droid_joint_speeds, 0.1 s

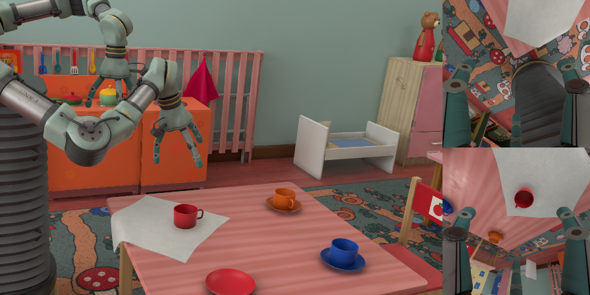R joints 54 31 -37 95 93 -129 -16, 602 -240 688, 33 5 -94, -14 99 0, 142, tips 0 -82 147, 71 41 147, -71 41 147. L joints 108 11 -105 99 -101 91 -33, 452 -9 768, 0 0 -100, 0 -100 0, 142, tips 0 82 147, 71 -41 147, -71 -41 147. Torso joints 129. Camera 160 -1449 1128, 40 87 -31, 92 -39 8

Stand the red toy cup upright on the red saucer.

[0.14, -0.05, -0.21, -0.14, 0.08, -0.06, -0.18, 0.00, 0.000, 0.000, 0.000, 0.000, 0.000, 0.000, 0.000, 0.000, 0.000, 0.00, 0.00, 0.00, 0.00, 0.00, 0.00, 0.00, 0.00, 0.000, 0.000, 0.000, 0.000, 0.000, 0.000, 0.000, 0.000, 0.000, 0.002]
